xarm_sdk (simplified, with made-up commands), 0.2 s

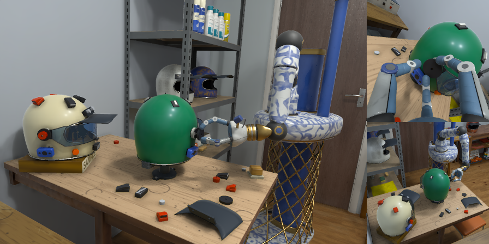R 623 28 193, 72 -68 -14, -64 -73 23, 40, tips 0 -24 144, 28 11 146, -27 10 145. Base. Camera 1253 650 429, -63 -74 -21, -77 64 5
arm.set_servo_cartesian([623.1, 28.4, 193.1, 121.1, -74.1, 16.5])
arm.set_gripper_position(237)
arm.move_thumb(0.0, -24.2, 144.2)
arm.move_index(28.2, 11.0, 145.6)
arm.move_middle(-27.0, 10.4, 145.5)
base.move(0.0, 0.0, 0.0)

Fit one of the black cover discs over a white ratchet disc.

arm.set_servo_cartesian([623.3, 28.1, 193.0, 120.4, -74.2, 17.2])
arm.set_gripper_position(163)
arm.move_thumb(0.0, -27.2, 145.1)
arm.move_index(21.2, 12.4, 144.5)
arm.move_middle(-20.7, 12.1, 144.2)
